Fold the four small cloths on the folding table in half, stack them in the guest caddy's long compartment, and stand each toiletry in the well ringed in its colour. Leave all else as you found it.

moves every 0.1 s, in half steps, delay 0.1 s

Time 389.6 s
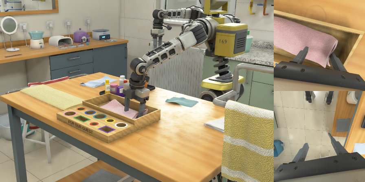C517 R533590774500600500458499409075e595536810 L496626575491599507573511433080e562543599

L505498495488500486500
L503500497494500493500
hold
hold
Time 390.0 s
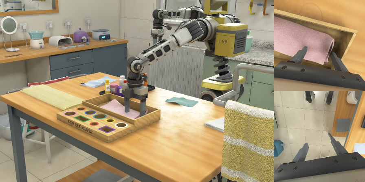C517 R533590774500600500458499409075e595536810 L498625574500600500574500433080e557539600

hold
hold
L500486502
L501470506
L502464518
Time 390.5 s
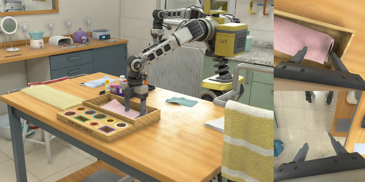C517 R533590774500600500458499409075e595536810 L498623575500600500574500433080e558538600

L500468533
L497484548
L497502556
L498524542
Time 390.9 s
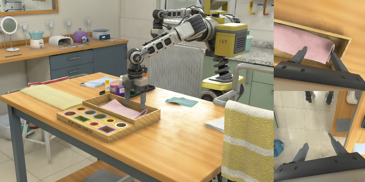C517 R533590774500600500458499409075e595536810 L498618583500600500574500433080e561533601

L501538522
L502540508
L504534499
L503524495
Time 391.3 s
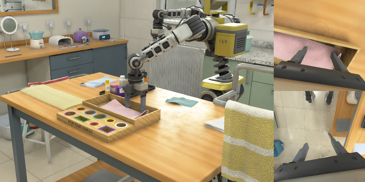C517 R533590774500600500458499409075e595536810 L498626587500600500574500433080e559534600

L501516498
hold
hold
hold
hold
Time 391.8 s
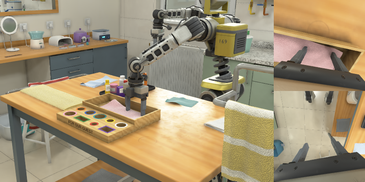C517 R533590774500600500458499409075e595536810 L498628587500600500574500433080e558536600

L500472500
L500440500
L502426501
L499424504500502500500
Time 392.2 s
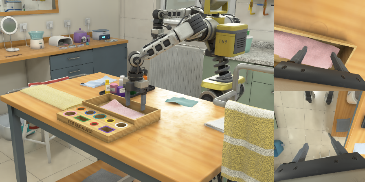C517 R533590774500600500458499409075e595536810 L498620587500600500574500433080e560533601

L494426516500508500500
L487432532500516500500
L478448553500524500500
L471466569500528500500
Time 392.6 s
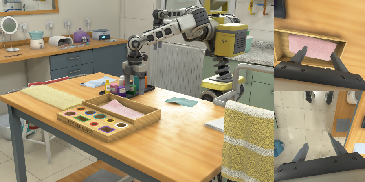C517 R533590774500600500458499409075e595536810 L496604592499600499568500426080e564526602

L468484578500528498500
L465496583500526498500
L463500585500526500500
L464500587500528500497e457516502
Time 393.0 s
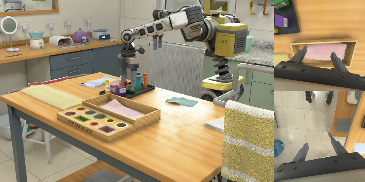C517 R533590774500600500458500409075e595536810 L489601610500600499551499414080e558524603

L462498590500528500500e453520503
L462498590500528500500e447516509
L462500590500528500500
L460500590500528500500
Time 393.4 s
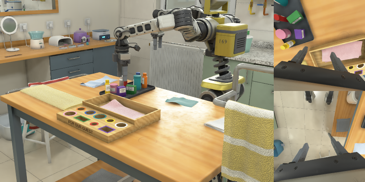C517 R533590774500600500458499409075e595536810 L481600630500600498530498405077e548527605

L461500592500528500500
L461498592500526500496
L461498592500526500500
L461500592500528500494
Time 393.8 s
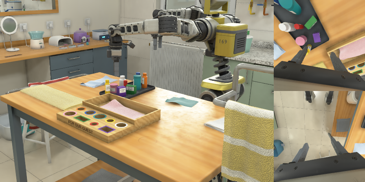C517 R533590774500600500458499409075e595536810 L472600650500600498510498401073e533534610

L461500594500528502500
L461498594500528502500
L461498592498528500500
L462498590498526500500
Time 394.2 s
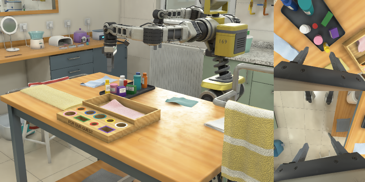C517 R533590774500600500458500409075e595536810 L463600671499600498488498401071e517546620

L462500590500526500500
L463500591500528500500e451538584
L467502592500528500500e457522585
L473506591499528502500e465518583
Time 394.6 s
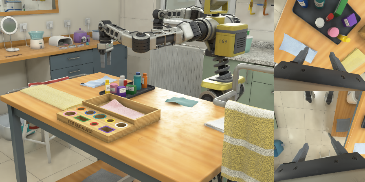C517 R533590774500600500458500409075e595536810 L456600689499600498470497405071e504558638

L481510589499528502500
L491516589500528500500
L498522585500528500500
L504524583500526502500
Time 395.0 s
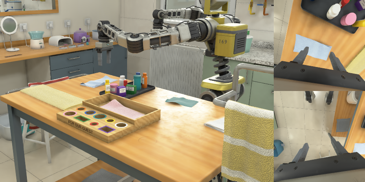C517 R533590774500600500458500409075e595536810 L452602712499600497448497415071e497562656

L507526581500516502500
L508530576500508500500
L509536570
L509542562
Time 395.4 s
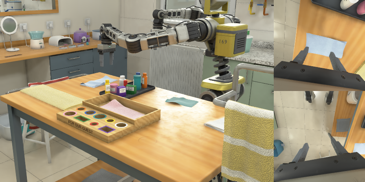C517 R533590774500600500458500409075e595536810 L454609729498600497438496421071e496565671

L506554540
L503558520
L499538506
L500512502
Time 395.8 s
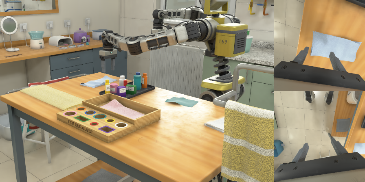C517 R533590774500600500458499409075e595536810 L455619737498600497439496421071e497569680

hold
hold
hold
L499528496
L499552494
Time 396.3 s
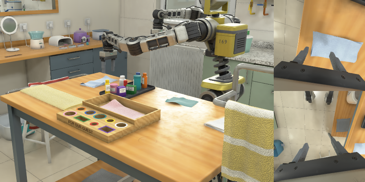C517 R533590774500600500458499409075e595536810 L455621737498600497438496421071e497570680

L499552496
L498536499
L500524500
L500516500
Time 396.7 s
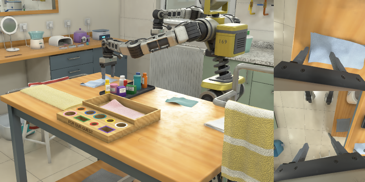C517 R533590774500600500458499409075e595536810 L454631736498600497439496421071e499573680

L500510500
L500506500
hold
hold
L498506499498500500494
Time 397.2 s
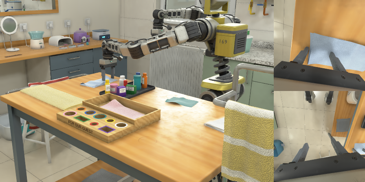C517 R533590774500600500458499409075e595536810 L454632736498600498438497421070e499574680

L497506495498500500488
L494506491
L493506487499498502490
L493506487497498503490
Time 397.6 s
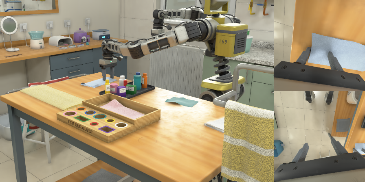C517 R533590774500600499458499409075e596536810 L454632736498600498438497422059e499574680

L494506491496500501495
L493506489496500501500
L493506487497498503493
L491506488
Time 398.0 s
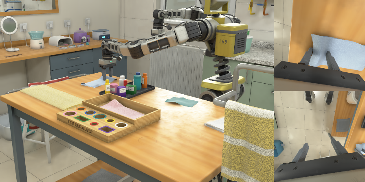C517 R533590774500600499458499409075e595536810 L453632735498600497438496421045e499574680

L493506487496500501492
L491506488497500503500
L493506487497500503494
L492506485495500503500
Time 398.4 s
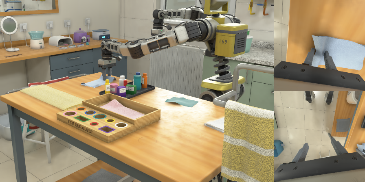C517 R533590774500600500458499409075e595536810 L452632734497600497438495421033e499574679

L493506487495500503493
L493506487495500503500
L490506486495498503493
L490506486493498504500
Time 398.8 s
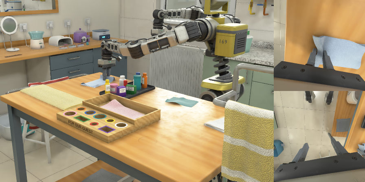C517 R533590774500600500458499409075e595536810 L452632733495600495438493422021e499574679

L491506488491500506492
L490506486490500509492
L490504486488500509500
L493506487489500507500
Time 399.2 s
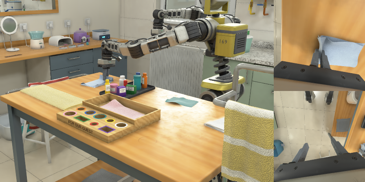C517 R533590774500600499458499409075e595536810 L451632732492599490439487422007e499574680

hold
hold
L493488489500498500500e496488491
L492470485501498498500e493482487
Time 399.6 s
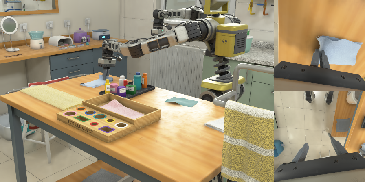C517 R533590774500600499458499409075e595536810 L450632731489599487439483423007e499573680

L491454490503500497500e493478487
L491452490
L489450488503500497500
L487450482505500497500
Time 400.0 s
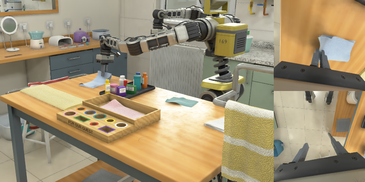C517 R533590774500600500458499409075e595536810 L448624728491599488439485422006e497569677

L485450479503500497500
L484452477503500497500
L482452476505500497500
L479454472503500497500
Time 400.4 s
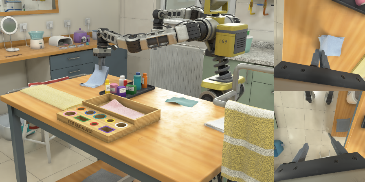C517 R533590774500600499458499409075e595536810 L445613724493599492439489421006e496564674

L478456468503500497500
L478458468503500497500
L477462466503500497500
L479466464503500497500
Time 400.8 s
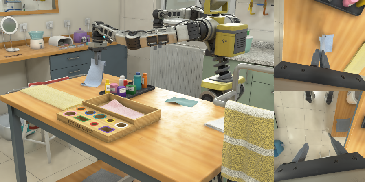C517 R533590774500600500458499409075e595536810 L440603717496600495439493421006e495560672

L479468466503500497500
L478468468505500497500
L480472470503500497500
L483476473503500497500
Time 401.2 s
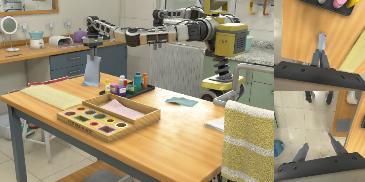C517 R533590774500600500458499409075e595536810 L435595710498600498439498421006e494555671

L490484484
hold
hold
hold
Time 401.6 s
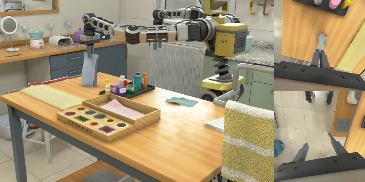C517 R533590774500600500458499409075e595536810 L433592706500600500439500421006e494553671

hold
hold
hold
hold
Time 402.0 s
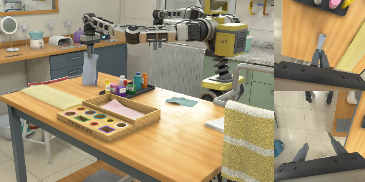C517 R533590774500600500458499409075e595536810 L433592706500600500439500421006e494553671

hold
hold
hold
hold
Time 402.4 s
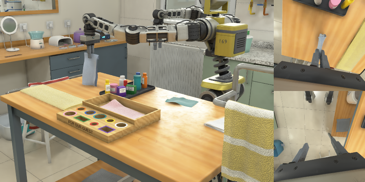C517 R533590774500600500458499409075e595536810 L433592706500600500439500421006e494553671

hold
hold
hold
hold
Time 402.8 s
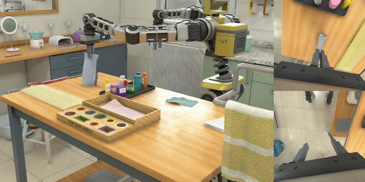C517 R533590774500600500458499409075e595536810 L433592706500600500439500421006e494553671

hold
hold
L499484488
L498466474
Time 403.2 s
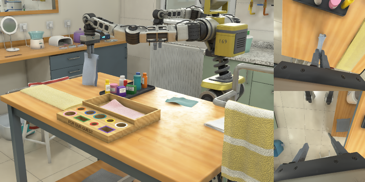C517 R533590774500600500458499409075e595536810 L433592706500600500439500421006e494553671

L498458466
L497460462500496500500
L498464457500484500500
L500470451500472500500
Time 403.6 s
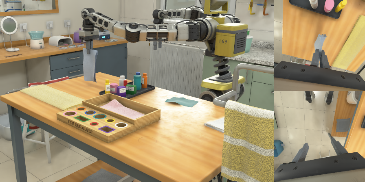C517 R533590774500600500458499409075e595536810 L432583699499600500439500420006e494549668

L501478444500468498500
L502486440500466500500
L503492437500466500500
Re500500500 L505498435500468500500e509498454
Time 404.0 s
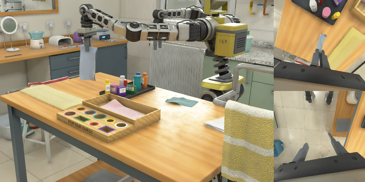C517 R533590774500600499458499409075e595536810 L432578687500600500460500408006e495548661

L504500433500468500500
L504500431500468500500
L504500431500468500500
L504500431500466500500
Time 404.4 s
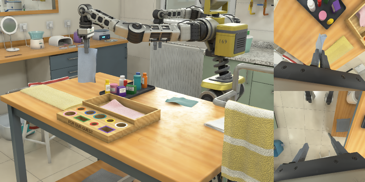C517 R533590774500600499458499409075e595536810 L433578674500600500481500402006e498548651

L504500431500466500500
L506500431500468500500
L508500430500468500500
L510500430500468498500
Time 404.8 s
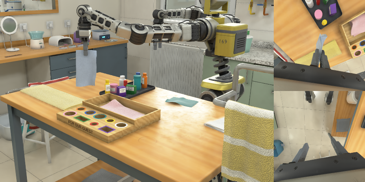C517 R533590774500600499458499409075e595536810 L434578656499600500510500400006e501548643

L514500433500468500500
L521500435500468500500
L528500438500466500500
L533500441500466500500
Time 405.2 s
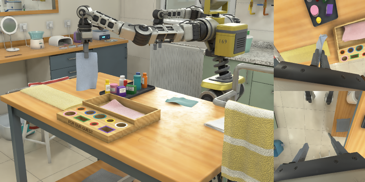C517 R533590774500600499458499409075e595536810 L437578641500600500534500406006e505548635

L536500444500468500500
L539502447500468500500
L539502449500468500500
L537500450500468500500
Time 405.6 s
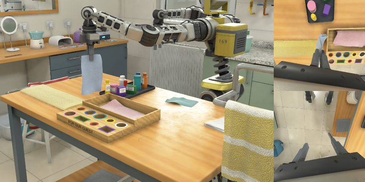C517 R533590774500600499458499409075e595536810 L445578628500600500557500418006e513547623

L535502450500472500500
L536506452500480498500e539492468
L535510457500490498500
L534514461
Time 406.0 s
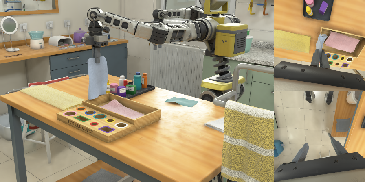C517 R533590774500600499458499409075e595536810 L452579618500600499572500431006e523544615

L531522466
L526526473
L515518486
hold
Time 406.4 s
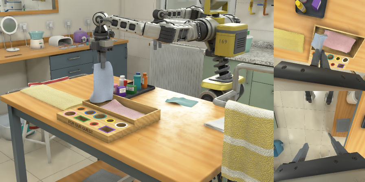C517 R533590774500600499458499409075e595536810 L460583610500600499574500432006e531542609

L500500500
hold
hold
hold
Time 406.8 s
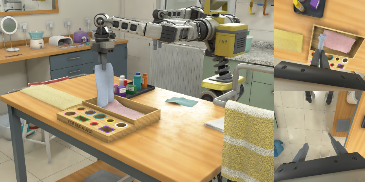C517 R533590774500600500458499409075e595536810 L461584609500600499574500432006e532542609

hold
hold
hold
hold
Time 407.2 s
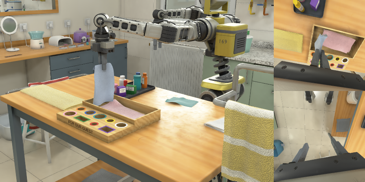C517 R533590774500600500458499409075e595536810 L461584609500600499574500432006e532542609

hold
hold
hold
hold
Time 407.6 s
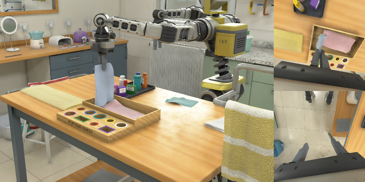C517 R533590774500600500458499409075e595536810 L461584609500600499574499432006e532542609

hold
hold
hold
hold
